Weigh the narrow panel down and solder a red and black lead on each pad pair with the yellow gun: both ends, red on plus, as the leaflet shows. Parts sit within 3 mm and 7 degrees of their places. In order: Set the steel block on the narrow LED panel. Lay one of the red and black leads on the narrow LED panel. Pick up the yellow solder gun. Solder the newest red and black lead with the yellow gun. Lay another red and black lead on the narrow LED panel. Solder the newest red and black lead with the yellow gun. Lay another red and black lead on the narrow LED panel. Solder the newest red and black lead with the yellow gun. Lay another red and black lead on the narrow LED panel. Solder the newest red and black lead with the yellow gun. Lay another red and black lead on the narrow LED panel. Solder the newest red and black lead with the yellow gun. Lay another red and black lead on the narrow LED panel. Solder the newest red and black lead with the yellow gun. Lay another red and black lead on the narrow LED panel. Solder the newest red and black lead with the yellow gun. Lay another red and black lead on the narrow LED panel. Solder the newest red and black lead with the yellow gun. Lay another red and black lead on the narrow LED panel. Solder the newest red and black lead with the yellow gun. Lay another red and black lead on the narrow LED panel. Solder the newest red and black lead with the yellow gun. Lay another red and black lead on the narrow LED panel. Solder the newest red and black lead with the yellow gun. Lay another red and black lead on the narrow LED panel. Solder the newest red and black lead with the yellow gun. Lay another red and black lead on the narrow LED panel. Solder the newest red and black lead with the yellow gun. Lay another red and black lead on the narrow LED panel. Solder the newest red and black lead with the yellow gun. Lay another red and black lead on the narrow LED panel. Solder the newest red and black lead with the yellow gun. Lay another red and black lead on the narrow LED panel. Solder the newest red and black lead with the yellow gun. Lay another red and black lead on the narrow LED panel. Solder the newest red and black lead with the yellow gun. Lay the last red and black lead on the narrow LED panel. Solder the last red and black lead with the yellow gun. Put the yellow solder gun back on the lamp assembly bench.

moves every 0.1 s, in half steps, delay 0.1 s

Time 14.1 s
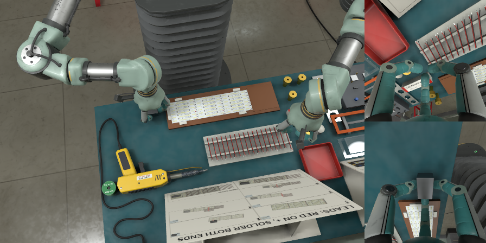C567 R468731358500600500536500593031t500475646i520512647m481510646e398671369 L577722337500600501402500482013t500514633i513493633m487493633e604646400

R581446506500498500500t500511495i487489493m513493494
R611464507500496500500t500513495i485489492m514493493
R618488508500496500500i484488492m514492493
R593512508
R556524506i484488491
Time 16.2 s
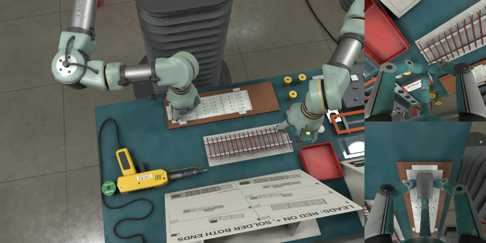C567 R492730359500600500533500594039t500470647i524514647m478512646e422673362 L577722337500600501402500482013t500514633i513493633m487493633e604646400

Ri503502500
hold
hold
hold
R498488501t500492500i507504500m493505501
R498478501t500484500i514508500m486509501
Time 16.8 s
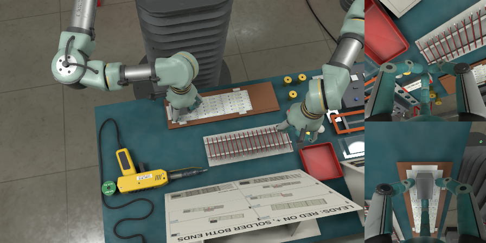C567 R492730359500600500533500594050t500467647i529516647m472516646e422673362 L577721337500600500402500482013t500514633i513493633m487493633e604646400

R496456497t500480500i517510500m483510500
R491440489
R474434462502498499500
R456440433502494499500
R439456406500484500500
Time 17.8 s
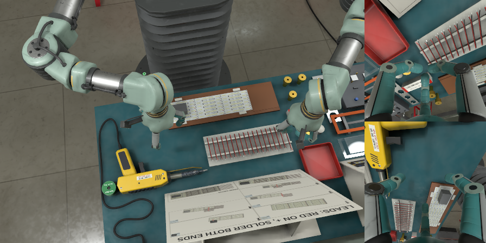C567 R474715330500600501510499600091t500446647i546527647m454527646e410655361 L577721337500600500402500482013t500514633i513493633m487493633e604646400

R430500390497454499500
R433502395499458498500
R443506413498468501500
R455508431498478501500
R472514458498486501500
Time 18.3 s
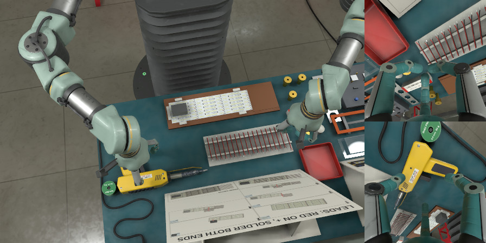C567 R459716306500600501479499598091t500446647i546527647m454527646e414651360 L577721337500600500402500482013t500514633i513493633m487493633e604646400

R488516482
R496512497
hold
hold
R499498503
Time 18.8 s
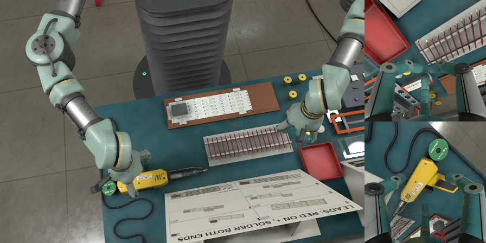C567 R456719302500600500474500597091t500446647i546527647m454527646e415653360 L577721337500600500402500482013t500514633i513493633m487493633e604646400

hold
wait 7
R499500503 L499516503
R499504503 L498534501
R499512503500502500500 L498548501
R499520503 L498548501498498501500
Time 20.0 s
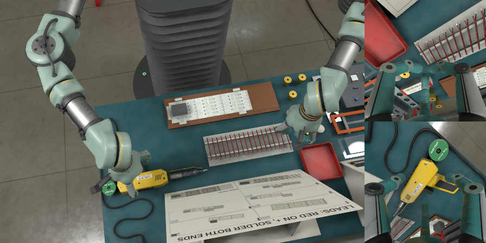C567 R456720302500600500475500597091t500446647i546527647m454527646e415653360 L577727337500600501402500482013t500514633i513493633m487493633e603649400

R497526504 L498538501
R497530504 L499524503
R499530503 L498512501
R499530503 L499508503
R499530503 L502506503
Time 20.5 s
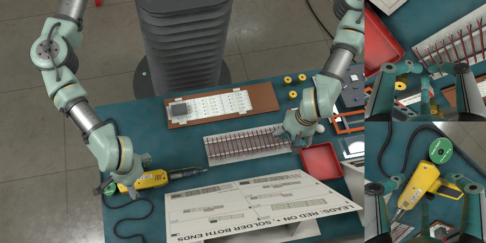C567 R456727302500600501475499597091t500446647i546527647m454527646e416658360 L577733337500600500402500481013t500514633i513493633m487493633e602653400

R499526503 L505502504
R499518503 L506502503
R499512503 L505502504
hold
L502500503t500501500
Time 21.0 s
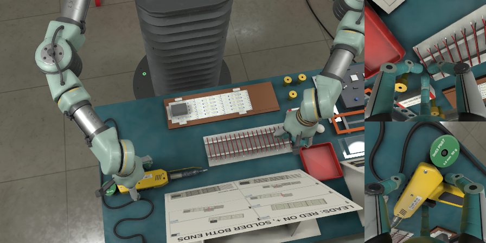C567 R456732302500600501475499597091t500446647i546527647m454527646e417660360 L578734337499600500402499481013t500514632i513493633m487493633e603653400

hold
Rt500505500i496498500m505497500 Lt500495500i496503500m504503500
Lt500496501
Rt500505500 Lt500496501i495503500m505503500
Rt500505500i496498500m499500500 Lt500501500i495502500m505502500
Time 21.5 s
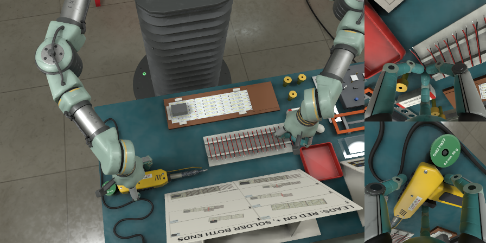C567 R456732302500600501475499597084t500450647i543525647m456525647e417660360 L578734337499600500402499481005t500510633i509495633m491495633e603653400

Rt500505500i496498500 Li495503500m505503500
Rt500505500i496497500m499501500 Lt500499499i499501499m501501499
Rt500501500i496497500 Lt500496499i497502497m503502497
Rt500499500i495497500 Lt500495498i496502496m504502496
Ri495497500
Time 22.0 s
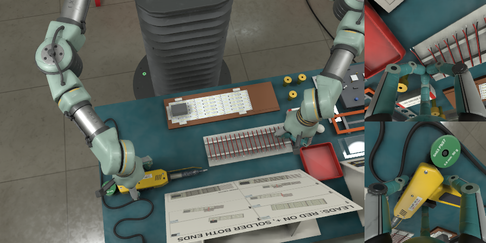C567 R456732302500600500475500597079t500454647i537521647m454526647e417660360 L578734337499600500402499481002t500510632i507496633m493496633e603653400

Ri495497500
Rt500511498i488493497m513493499
Rt500521495i476486491m526485495
Rt500529491i466481484m536480489
Rt500527492m529483491
Rt500530491i466477483m526485491
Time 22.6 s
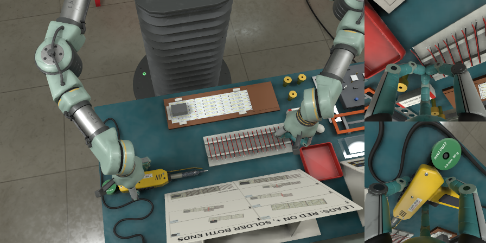C567 R456732302500600500475500597064t500459646i532521646m465520646e417660360 L578734337500600500402499481000t500509632i507496632m493496632e603653400

Ri467476483
hold
Ri469476484
hold
Ri470475484m526485490
hold
Ri470474484
R500492504
hold
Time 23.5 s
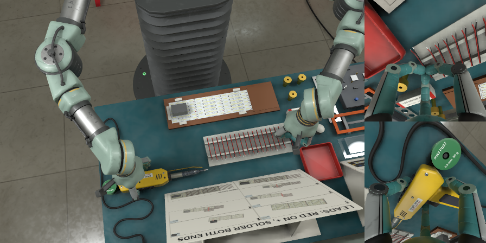C567 R456732302500600500475500597064t500459646i533520646m466521646e417660360 L578734337500600500402499481000t500509632i507496632m493496632e603653400

Ri470473484m525485491
hold
hold
Rm523486491 L499498503
R499490503 L499492503500504500500
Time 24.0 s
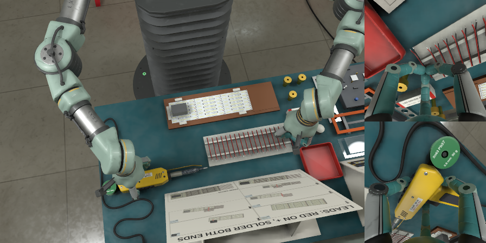C567 R456731302500600500475500597064t500458646i534519646m467521646e417660360 L578734337500600500402499481000t500509632i507496632m493496632e603653400

R499480503i469474483m522486492 L498484505500508500500
R501464502498500501500 L494470517499524498500
R504450503497498502500 L484462534499542498500
R513432511491490505500m520486492 L475464557500568500500e527480524
R523422521488484507500 L464474579502588499500e529482527
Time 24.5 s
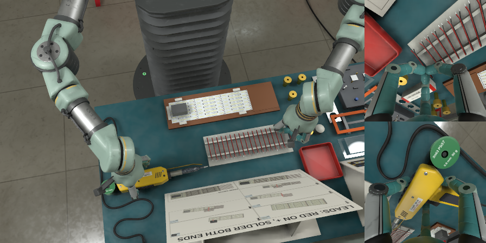C567 R457724302499600498474502596064t500459646i534519646m467521646e415656360 L575728342500600499400500506000t500509632i507496632m493497632e606649403

R541420532481476511500 L460484593502600499500e531482531
R555420541474470515500t501529491i469473483m519486493e497456499 L455488596500606500500
R569426546469462517500 L456496598501608502500
R577428549467460518500 L454500599503606501500
R585428554465458519500 L455502596503600501500
